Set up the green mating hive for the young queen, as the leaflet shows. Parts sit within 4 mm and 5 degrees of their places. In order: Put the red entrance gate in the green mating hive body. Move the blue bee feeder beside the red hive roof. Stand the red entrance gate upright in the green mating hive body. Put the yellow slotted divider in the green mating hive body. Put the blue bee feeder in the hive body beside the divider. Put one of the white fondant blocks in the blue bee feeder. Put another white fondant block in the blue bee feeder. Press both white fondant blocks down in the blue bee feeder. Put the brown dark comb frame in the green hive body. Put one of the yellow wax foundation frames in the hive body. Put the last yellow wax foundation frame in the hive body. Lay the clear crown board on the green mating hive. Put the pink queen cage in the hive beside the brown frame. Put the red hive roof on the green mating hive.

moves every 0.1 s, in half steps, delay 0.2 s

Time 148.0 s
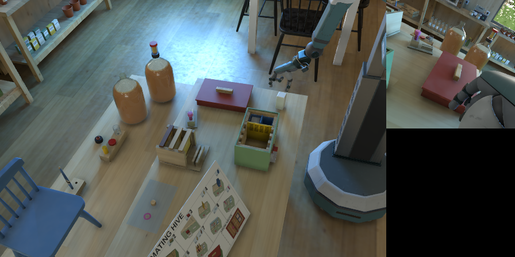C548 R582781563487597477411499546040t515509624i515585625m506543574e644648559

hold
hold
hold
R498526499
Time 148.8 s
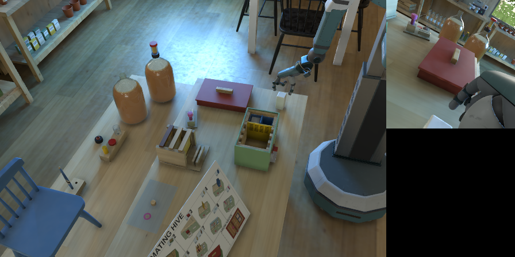C548 R586792566489597479412500547040t515509624i515585625m506543574e639655563

R500516500
R500510500
hold
hold
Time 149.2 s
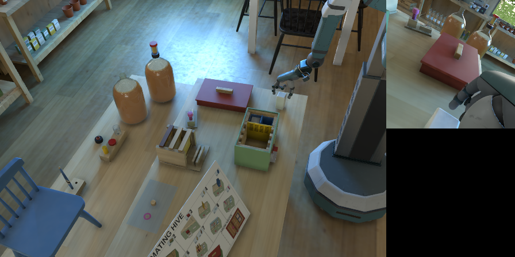C548 R586797566489597479412500547040t515509624i515585625m506543574e637660564

hold
Rt500505500i500494500
hold
Rt500505500i500494500
Rt500504500i500495500
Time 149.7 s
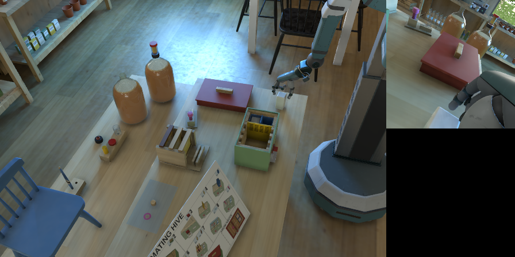C548 R586798566489597479412500547036t515511624i515582625m506543574e636661564

Rt500503500i500495500
Rt500503500i500495500
Rt500504500i500496500
Rt500504500i500496500
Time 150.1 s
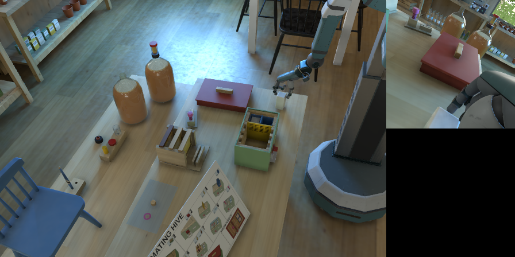C548 R586797566489597479412500547028t515516624i515575625m506543574e636661564

Rt500504500i500496500
Rt500504500i500496500
Rt500501500i500499500
Rt501505499i501496499m500500498
Rt501508499i501493499m500500497
Rm500500497
Rt500508499i500492499m500500497
Rm500500497
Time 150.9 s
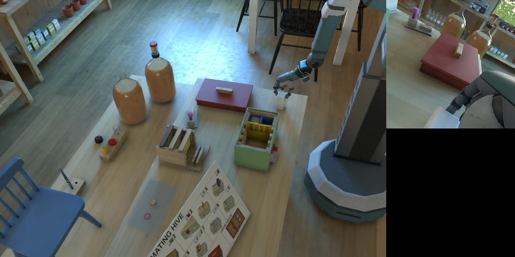C548 R586797566489597479412500547022t515520624i515571625m506543572e636661564

R500494500m500500497
R500486500t501508499m500500497
R500474500
R498462499m500500497
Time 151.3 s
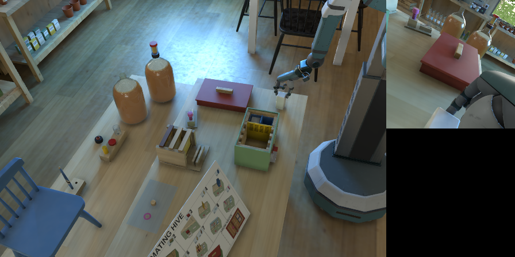C548 R586797566489597479412500547022t515520624i515571625m506543568e637661564

R491444500
R481428502m500500497
R470414504
R456408504
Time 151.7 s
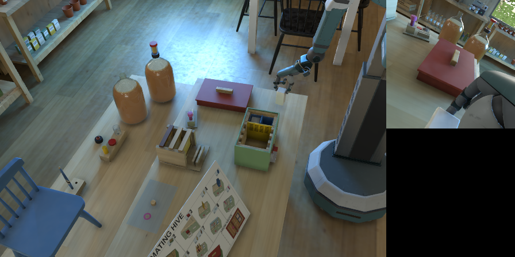C548 R585788567488597479412500547022t515520625i515571625m506543565e640654563

R450408504t500508499m500501499
R447408504
R447408504500498500500
R447408504
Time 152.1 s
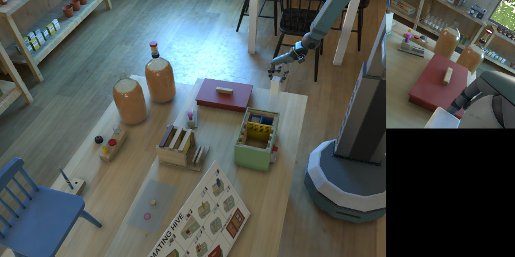C548 R576770567489597478412500547022t515520625i515571625m506544563e648643561

R459428503
R479462502
hold
hold
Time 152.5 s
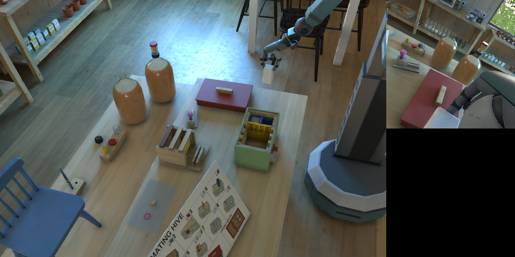C548 R567754568489597478411500546022t515520625i515571625m506544563e655636560

hold
hold
hold
hold
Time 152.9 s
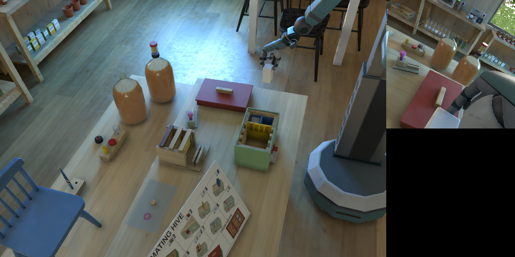C548 R566753568489597478411500546022t515520625i515571625m506544563e655635560

R500500500
hold
hold
hold
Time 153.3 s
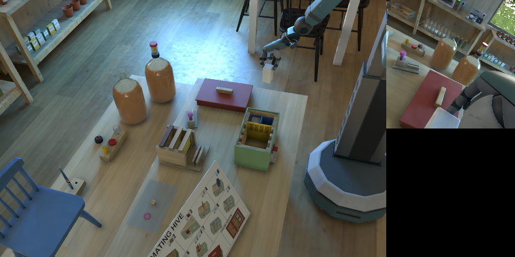C548 R566753568489597478411500546022t515520625i515571625m506544563e655636560

B504500503
B516500511
B533501523
B546501534
B553502538
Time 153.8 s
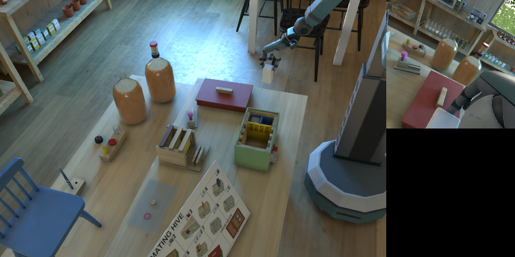C548 R566753566489597478411500546022t514520625i515571625m506544563e654636557

B551502536
R503498503 B542501530
B526501518
R502498505
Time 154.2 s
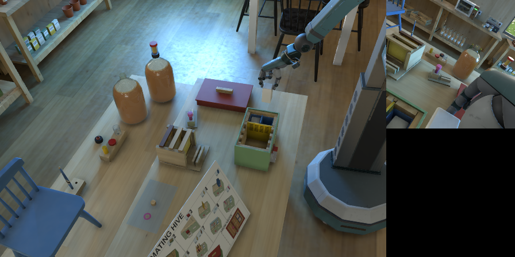C548 R560754530491597477407500536022t514520625i514571625m506544563e650636532

hold
hold
hold
hold
